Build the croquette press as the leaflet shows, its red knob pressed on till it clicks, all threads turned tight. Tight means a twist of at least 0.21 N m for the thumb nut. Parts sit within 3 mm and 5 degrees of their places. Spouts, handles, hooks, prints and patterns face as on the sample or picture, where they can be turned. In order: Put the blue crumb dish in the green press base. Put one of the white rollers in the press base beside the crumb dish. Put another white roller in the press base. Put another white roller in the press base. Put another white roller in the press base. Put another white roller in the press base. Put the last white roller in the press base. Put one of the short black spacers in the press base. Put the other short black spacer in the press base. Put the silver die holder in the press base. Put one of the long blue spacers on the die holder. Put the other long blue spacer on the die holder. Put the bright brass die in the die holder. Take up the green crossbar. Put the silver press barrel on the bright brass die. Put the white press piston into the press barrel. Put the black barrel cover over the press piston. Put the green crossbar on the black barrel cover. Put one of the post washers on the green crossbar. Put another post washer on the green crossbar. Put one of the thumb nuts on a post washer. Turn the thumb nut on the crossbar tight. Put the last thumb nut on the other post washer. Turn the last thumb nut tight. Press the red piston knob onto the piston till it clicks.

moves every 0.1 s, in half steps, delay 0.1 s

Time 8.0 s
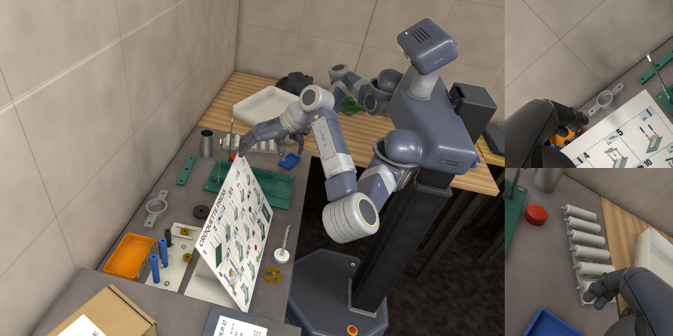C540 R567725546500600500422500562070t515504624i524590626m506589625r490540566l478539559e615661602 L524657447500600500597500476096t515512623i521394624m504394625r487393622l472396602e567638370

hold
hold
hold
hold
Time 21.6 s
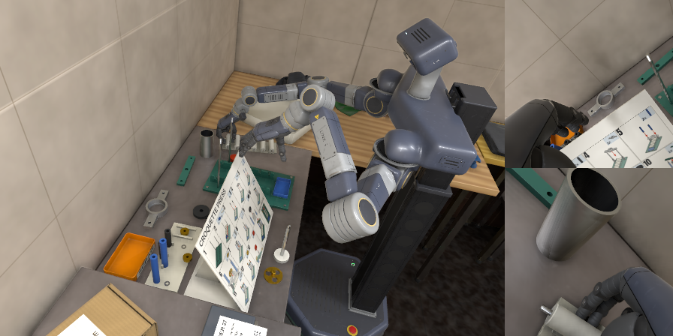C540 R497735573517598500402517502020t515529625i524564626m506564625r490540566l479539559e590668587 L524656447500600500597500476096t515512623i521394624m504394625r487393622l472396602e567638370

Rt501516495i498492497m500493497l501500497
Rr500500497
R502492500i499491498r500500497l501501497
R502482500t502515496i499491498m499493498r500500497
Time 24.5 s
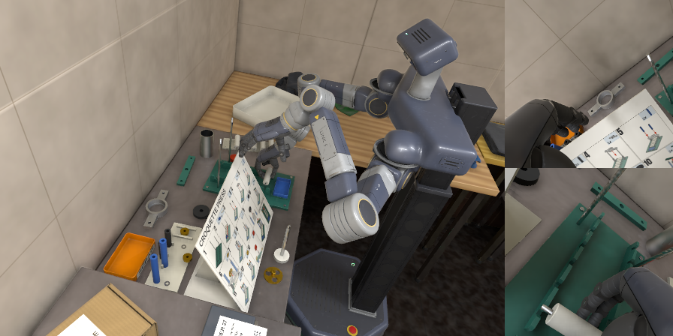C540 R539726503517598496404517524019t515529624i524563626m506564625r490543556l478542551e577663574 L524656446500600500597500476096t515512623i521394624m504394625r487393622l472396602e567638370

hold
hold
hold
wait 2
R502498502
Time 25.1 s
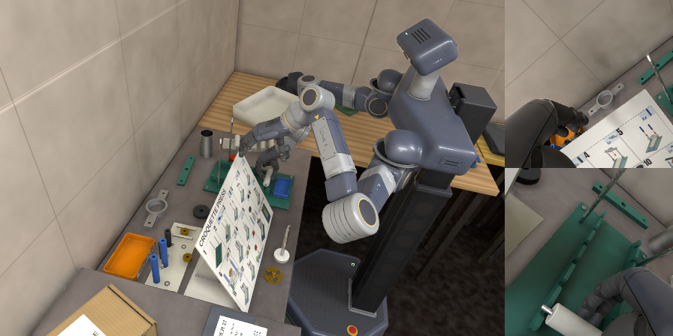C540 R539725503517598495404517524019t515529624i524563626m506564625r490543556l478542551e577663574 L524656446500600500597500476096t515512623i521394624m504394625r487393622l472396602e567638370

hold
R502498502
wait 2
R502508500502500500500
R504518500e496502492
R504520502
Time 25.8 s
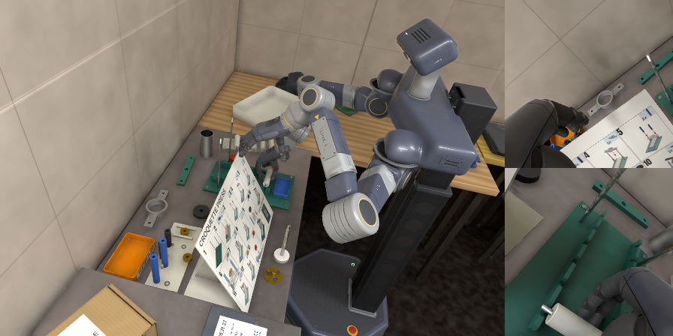C540 R539728503517598497405517524019t515529624i524563626m506564625r490543556l478542551e577663574 L524656446500600500597500476096t515512623i521394624m504394625r487393622l472396602e567638370

R502516502
R502514502
R502512500
R502508500
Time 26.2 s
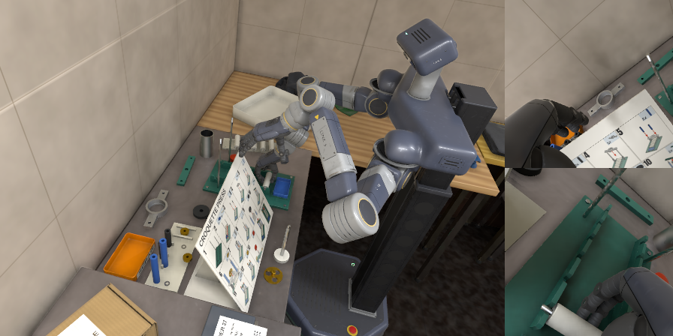C540 R539731503517598496405517524019t515529624i524563626m506564625r490543556l478542551e577665574 L524656446500600500597500476096t515512623i521394624m504394625r487393622l472396602e567638370

hold
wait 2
Rt501508499i499495499m500497499
R502496502t500499500i500499500m500499500
Rt500499500i500501500m500501500
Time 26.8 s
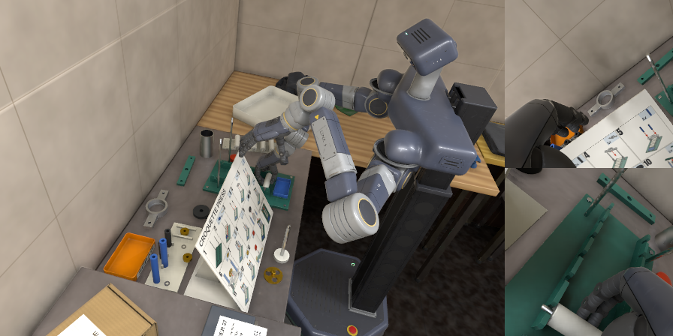C540 R539731503517598496404517524020t515529625i524564626m506564626r490543556l478542551e577665574 L524656446500600500597500476096t515512623i521394624m504394625r487393622l472396602e567638370

R504494502t500498500i500503500m500503500
R504474502t500497500i500504500m500504500
R500452504
R491444523500498500500i500503500r500498502l500499501e507466520
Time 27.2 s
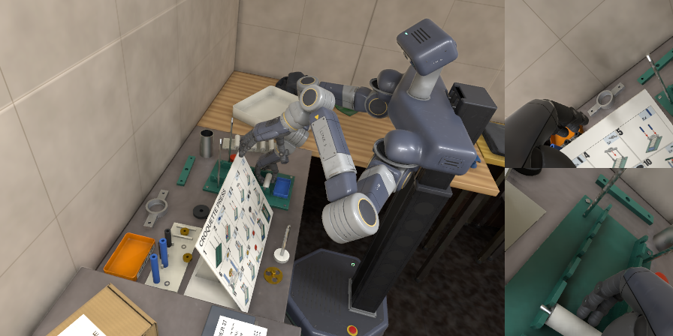C540 R539727503517599496404517524027t515526625i524567626m506568626r490543556l478542551e577663574 L524656446500600500597500476096t515512623i521394624m504394625r487393622l472396602e567638370

R482444545500496500500t500500499i500501499r500499504l500499503e520462535
R474448566500494500500r500498507l500499503e533464546
R466454580500494500500l501499505
R463462588498492500500r500500504l500500503
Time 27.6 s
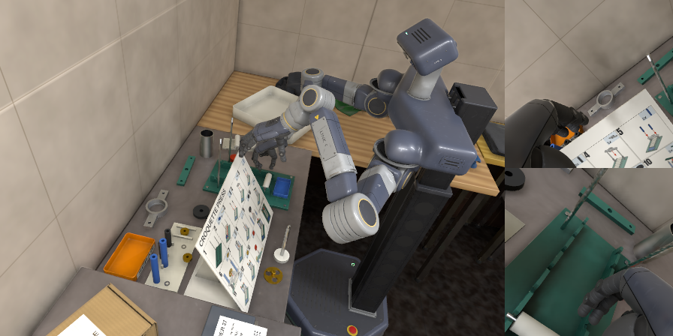C540 R534716514517598497404517521028t515525624i524569625m506568626r490541561l478540554e584655584 L524656446500600500597500476096t515512623i521394624m504394625r487393622l472396602e567638370

R461470590498492500500r500500502l500500503
R461482592500492502500r500500502e546486540
R461492594500492502500
R461502594500492500500r500499501l501500501
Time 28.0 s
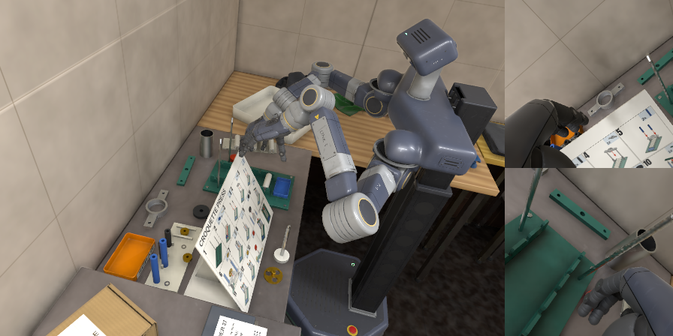C540 R525711534517599498403517515028t515525624i524569625m506568626r490541565l478540558e595653593 L524656447500600500597500476096t515512623i521394624m504394625r487393622l472396602e567638371

R459510592500492500500r500499501
R459518592500492500500e521516511
R461524590500490502500l500499501e514512507
R463530590500490502500
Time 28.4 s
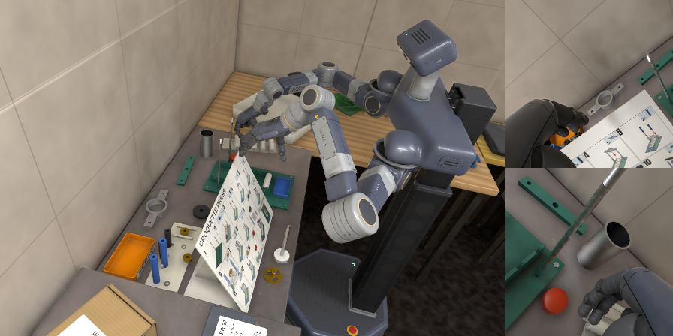C540 R515713555518598498402518509028t515525624i524569625m506568626r490540566l479540559e600656596 L524656447500600500597500476096t515512623i521394624m504394625r487393622l472396602e567638370

R465536584500492500500
R471542564500494502500
R482544539500496502500
R493526518
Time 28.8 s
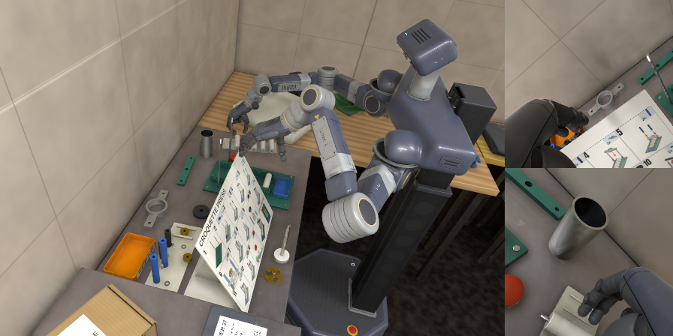C540 R508722571517598498402517503028t515525624i524569625m506568626r490540566l478539559e600662595 L524656447500600500597500476096t515512623i521394624m504394625r487393622l472396602e567638370

R498506504
hold
hold
hold
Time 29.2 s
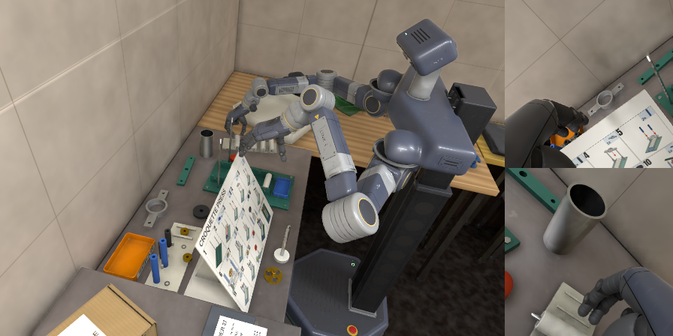C540 R507724573517599499402517503028t515525624i524569625m506568626r490540566l478539559e600663595 L524656447500600500597500476096t515512623i521394624m504394625r487393622l472396602e567638370

hold
hold
R504498498
hold
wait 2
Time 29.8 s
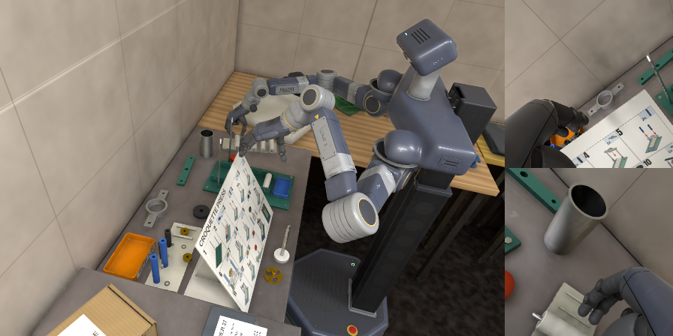C540 R507724572517599499402517503028t515525624i524569625m506568626r490540566l478539559e600663595 L524656447500600500597500476096t515512623i521394624m504394625r487393622l472396602e567638370

R502516500502498500500
R504532500502496500500
R504534500e498514494
R502530500e496510494
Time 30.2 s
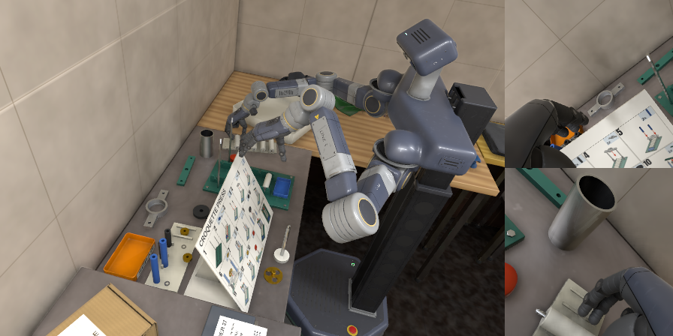C540 R507730573517598500402517501028t515525624i524569625m506568626r490540566l478539559e600665594 L524656447500600500597500476096t515512623i521394624m504394625r487393622l472396602e567638370

R502528500e496512494
R502522500
R502510500
hold
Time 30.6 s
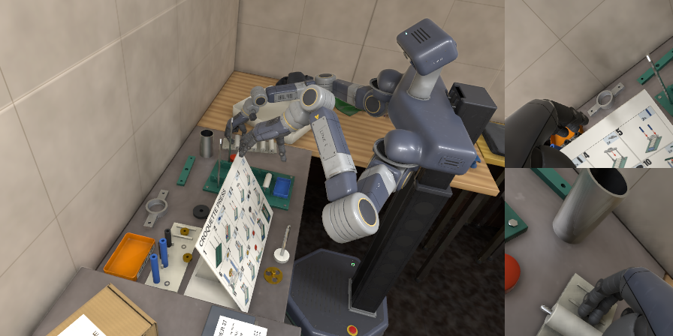C540 R507735572517598500402517501028t515525624i524569625m506568626r490540566l478539559e599667594 L524656447500600500597500476096t515512623i521394624m504394625r487393622l472396602e567638370

hold
hold
Rt500503500i500495500m500494499
hold
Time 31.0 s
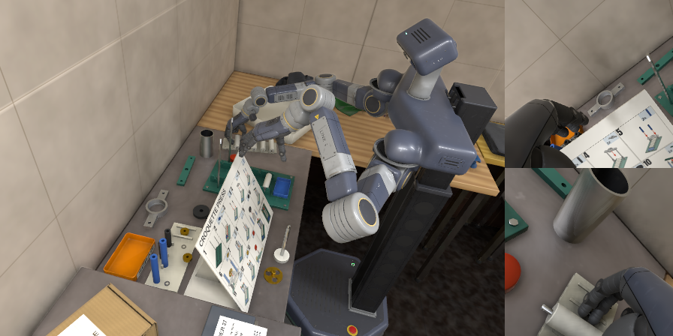C540 R507735572517598500402517501024t515527624i524566625m506565625r490540566l478539559e599667594 L524656447500600500597500476096t515512623i521394624m504394625r487393622l472396602e567638370

Rt500503501i500495500m500494500
Rt500503500i500495500m500498500
Rt500498500i500495500m500501500
R502500500t500503499i500499499m500498499
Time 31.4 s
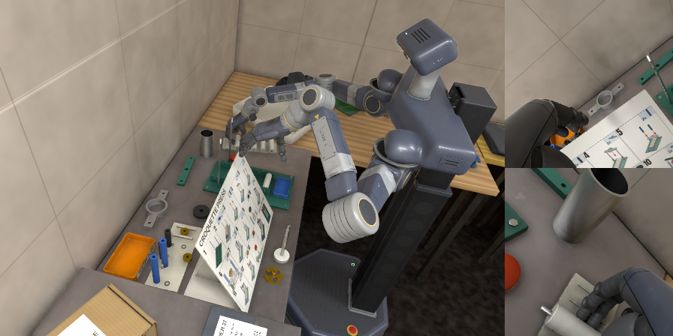C540 R507734572517599500401517501022t515526624i524562626m506564625r490540566l478539559e599667594 L524656447500600500597500476096t515512623i521394624m504394625r487393622l472396602e567638370

Rt501509498i499497498m500495498r500501499l500500499
Rt501515496i499495498m500493497r500500497l501500497
R502494500t501516496i499494498
R502482500t501514496r500500497l501501497
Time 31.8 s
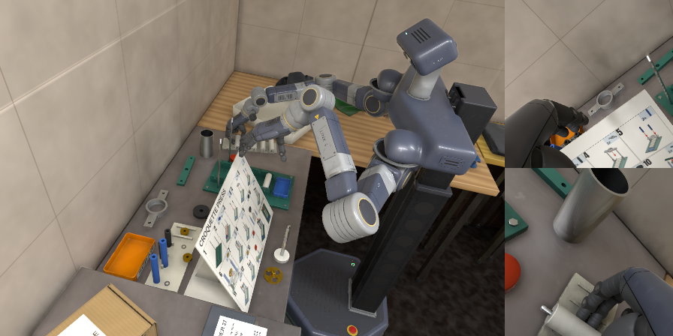C540 R507734573517598500402517501018t515529624i524563625m506562625r490540563l479539557e599667594 L524656447500600500597500476096t515512623i521394624m504394625r487393622l472396602e567638370

R502474500i499493498m499493497r500500497
R502472500r500500497l500500498
R502478500r500500497l500500498
hold
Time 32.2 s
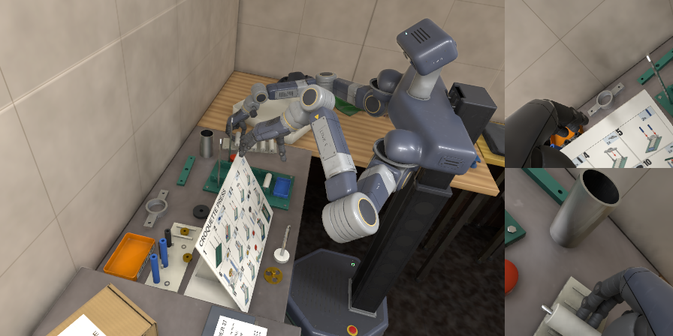C540 R507729573517599500401517501018t515529624i524563625m506562625r490540560l479540554e600665594 L524656447500600500597500476096t515512623i521394624m504394625r487393622l472396602e567638370

Rr500501497l500501498
hold
hold
R509474479r499501499l500501499
R518450457500502500500e498470506
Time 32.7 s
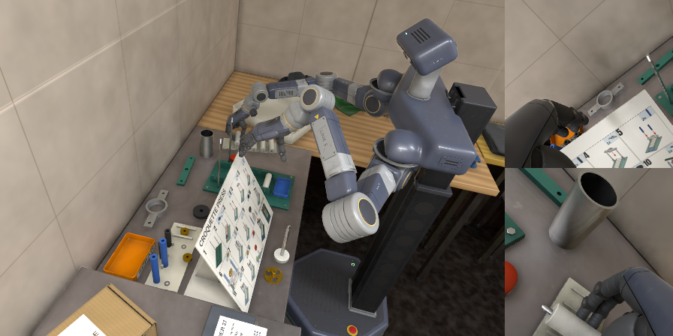C540 R508729572517598500402517501018t515529624i524563625m506562625r490541557l479541552e600664595 L524656447500600500597500476096t515512623i521394624m504394625r487393622l472396602e567638370

R526448430500506500500e496468504
R535462408500508500500r500501499e490474499
R536472398500508500500
R536476398500508498500
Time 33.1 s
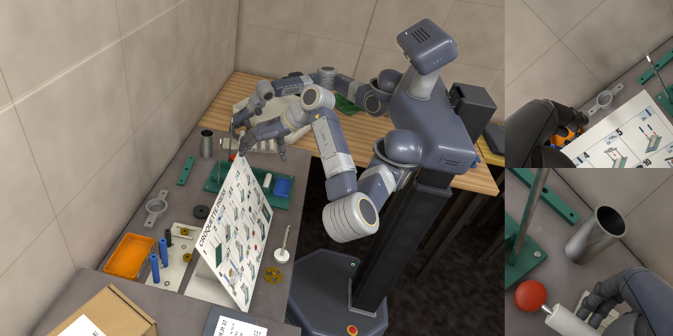C540 R514719555517599499402517506018t515529624i524563625m506562625r490542556l478542551e598658595 L524656447500600500597500476096t515512623i521394624m504394625r487393622l472396602e567638370

R534482398498510498500e465490478
R534490396498510500500e458490472
R536498396500508500500
R534504396500508500500
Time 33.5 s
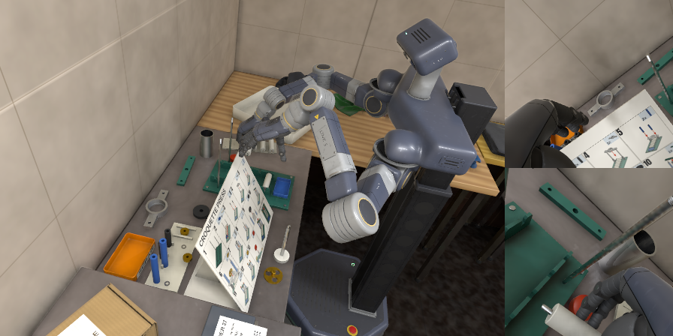C540 R521716532517599498402517512018t515529624i524563625m506562625r490542556l478542551e590657589 L524656447500600500597500476096t515512623i521394624m504394625r487393622l472396602e567638371

R532516396498510498500
R531526400498508498500e447514441
R524536421500506500500
R515540449500506500500
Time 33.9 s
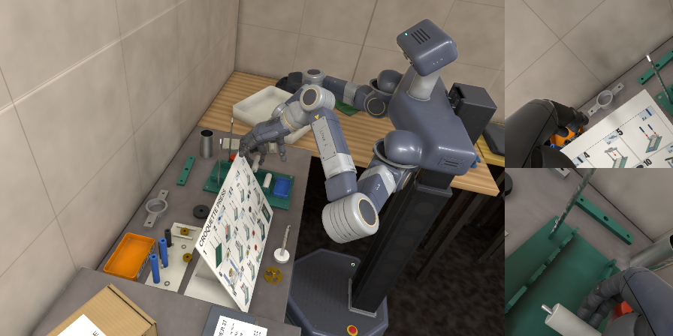C540 R527721510517598496403517518018t515529624i524563625m506562625r490542556l478542551e579660577 L524656446500600500597500476096t515512623i521394624m504394625r487393622l472396602e567638371

R509526475
hold
hold
hold
